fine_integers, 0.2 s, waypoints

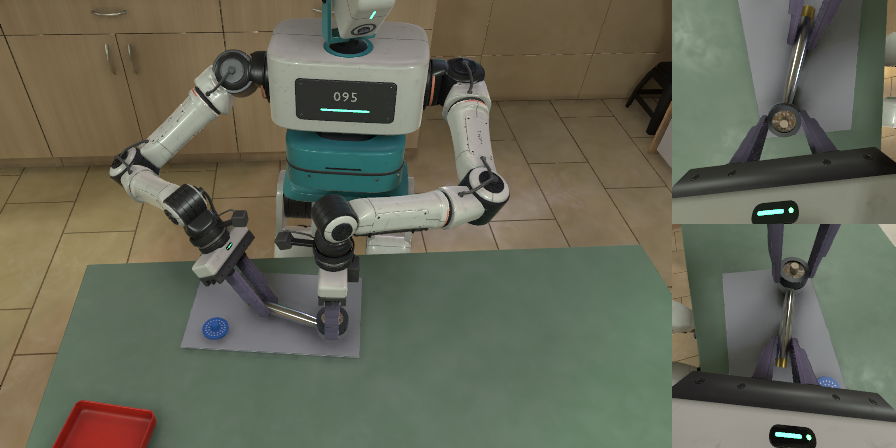R 458 -131 24, 18 54 -82, 95 -31 0, 23. L 501 1 49, 0 0 -100, -100 -5 0, 59. Base. Camera 1171 42 926, -73 -4 -69, -7 100 1
45784,-13121,2419,-21838,-15920,-6865,2330,50096,146,4949,22748,-21576,-2,5863,0,0,0

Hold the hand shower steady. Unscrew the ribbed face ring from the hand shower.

45734,-13123,2407,-21812,-15945,-6828,0,50083,163,4924,22712,-21617,4,6864,9,-1,2
